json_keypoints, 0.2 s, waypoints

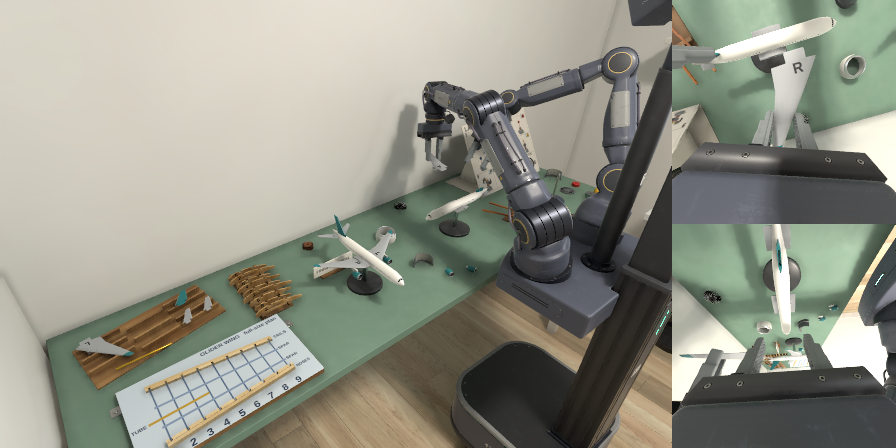R 433 1 246, -2 60 -80, -100 -2 0, 55. L 566 68 236, -16 9 -98, 33 94 3, 28. Base. Camera -393 1161 848, 70 -48 -53, -58 -82 -1
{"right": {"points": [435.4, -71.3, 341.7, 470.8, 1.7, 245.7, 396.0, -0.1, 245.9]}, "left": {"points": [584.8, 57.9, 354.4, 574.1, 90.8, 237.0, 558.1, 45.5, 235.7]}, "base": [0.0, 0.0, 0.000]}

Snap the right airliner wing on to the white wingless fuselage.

{"right": {"points": [435.4, -71.5, 341.7, 470.8, 1.5, 245.7, 396.0, -0.3, 245.8]}, "left": {"points": [584.8, 57.7, 354.5, 573.2, 87.8, 237.0, 559.1, 48.0, 235.8]}, "base": [0.0, -6.9, 0.000]}
